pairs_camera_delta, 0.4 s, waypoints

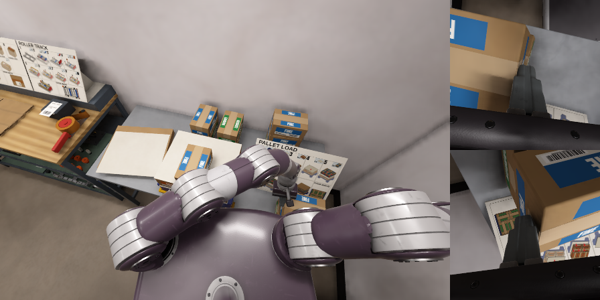R 444 286 796, -15 -1 99, -96 -22 -15, 0. L 257 237 827, 9 75 66, -96 -11 25, 0. Base. Head 0 58. Camera 996, 0 -53 -85

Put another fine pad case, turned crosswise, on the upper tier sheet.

R: position x=-4 y=-18 z=-25 rotation rx=+0.2 ry=-0.8 rz=+0.1 | L: position x=+2 y=-18 z=-29 rotation rx=+0.1 ry=+0.4 rz=-0.4 | base forward=+0 left=+0 turn_left=+0.0 | head pan=-0.1 tilt=+0.0
